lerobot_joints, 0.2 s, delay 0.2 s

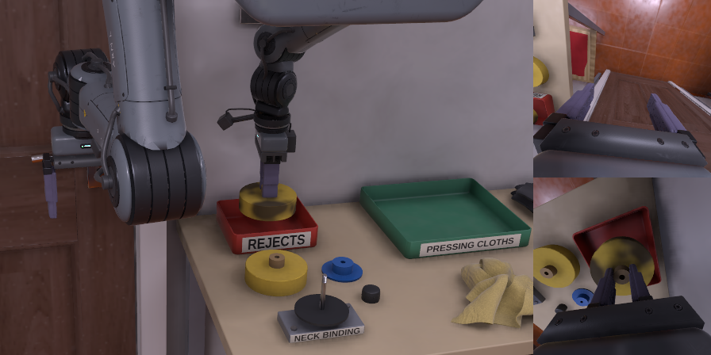R joints 57 2 -102 36 -56 -10 -137, 510 -88 103, 0 0 -100, 99 -15 0, 27. L joints -29 -3 6 124 3 -95 -9, 265 277 219, 0 0 -100, 0 100 0, 94. Torso joints 696. Base. Camera -936 373 819, 87 -27 -42, -28 -96 5
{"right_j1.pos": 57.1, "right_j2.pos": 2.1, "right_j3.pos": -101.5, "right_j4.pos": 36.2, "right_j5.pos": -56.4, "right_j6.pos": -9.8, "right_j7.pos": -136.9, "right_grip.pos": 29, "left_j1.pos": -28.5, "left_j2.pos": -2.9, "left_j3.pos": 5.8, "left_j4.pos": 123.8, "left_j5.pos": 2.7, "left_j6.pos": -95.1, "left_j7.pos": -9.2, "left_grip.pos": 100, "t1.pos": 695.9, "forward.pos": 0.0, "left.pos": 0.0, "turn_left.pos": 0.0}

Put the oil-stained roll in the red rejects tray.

{"right_j1.pos": 53.2, "right_j2.pos": -6.1, "right_j3.pos": -104.9, "right_j4.pos": 18.9, "right_j5.pos": -52.6, "right_j6.pos": -3.3, "right_j7.pos": -142.1, "right_grip.pos": 23, "left_j1.pos": -28.6, "left_j2.pos": -2.9, "left_j3.pos": 5.9, "left_j4.pos": 123.8, "left_j5.pos": 2.7, "left_j6.pos": -95.1, "left_j7.pos": -9.2, "left_grip.pos": 100, "t1.pos": 695.9, "forward.pos": 0.0, "left.pos": 0.0, "turn_left.pos": 0.0}
